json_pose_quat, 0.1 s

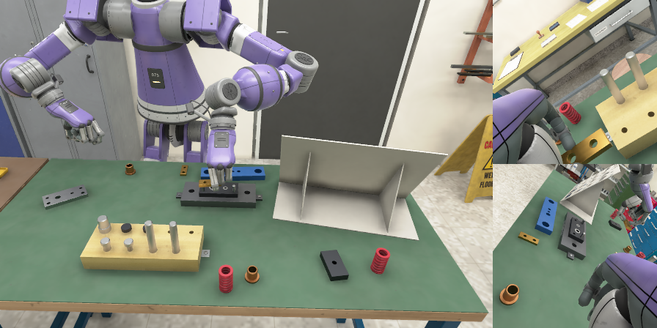R 340 -100 143, 0 0 -100, 9 100 0, 26, tips 16 18 107, 16 75 108, 6 43 75, -10 40 66. L 447 316 141, 0 0 -100, -97 -22 0, 7, tips 18 -30 107, 18 -62 108, 7 -44 63, -10 -42 56. Base. Camera 1079 490 632, -83 -13 -55, -18 98 3
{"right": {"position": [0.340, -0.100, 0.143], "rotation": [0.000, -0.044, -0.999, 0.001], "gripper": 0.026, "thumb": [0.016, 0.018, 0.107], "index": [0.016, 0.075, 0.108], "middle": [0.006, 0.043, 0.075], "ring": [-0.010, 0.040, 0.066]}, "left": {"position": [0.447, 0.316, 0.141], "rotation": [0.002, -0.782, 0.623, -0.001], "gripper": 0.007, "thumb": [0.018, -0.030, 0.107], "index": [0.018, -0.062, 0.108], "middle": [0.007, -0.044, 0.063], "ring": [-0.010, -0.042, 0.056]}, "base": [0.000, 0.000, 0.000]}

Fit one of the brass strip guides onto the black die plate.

{"right": {"middle": [0.006, 0.044, 0.075]}, "left": {"position": [0.433, 0.302, 0.140], "rotation": [-0.001, -0.728, 0.686, 0.002], "gripper": 0.000, "thumb": [0.019, -0.042, 0.100], "index": [0.020, -0.048, 0.101], "ring": [-0.010, -0.043, 0.056]}}
